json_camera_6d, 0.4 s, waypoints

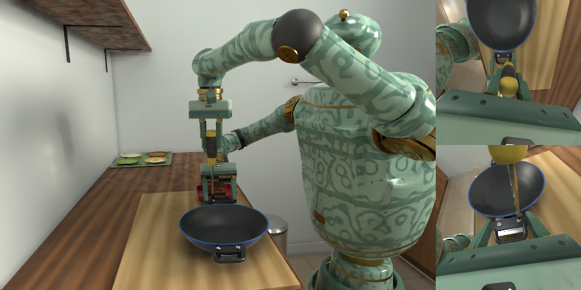R 7 157 831, 6 72 -70, -100 3 -5, 71. L -18 -3 794, 2 98 21, -98 -2 19, 29. Base. Camera 384, -1 -98 -19
{"right": {"position": [0.007, 0.157, 0.831], "rotation": [0.016, -0.697, -0.717, -0.998, 0.029, -0.050], "gripper": 0.071}, "left": {"position": [-0.018, -0.003, 0.794], "rotation": [-0.185, 0.209, -0.960, -0.982, -0.017, 0.186], "gripper": 0.029}, "base": [0.000, 0.000, 0.000]}

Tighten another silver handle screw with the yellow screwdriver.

{"right": {"position": [0.007, 0.157, 0.831], "rotation": [0.016, -0.693, -0.721, -0.999, 0.025, -0.046], "gripper": 0.061}, "left": {"position": [-0.018, 0.003, 0.795], "rotation": [-0.482, 0.197, -0.854, -0.876, -0.079, 0.476], "gripper": 0.019}, "base": [0.000, 0.000, 0.001]}
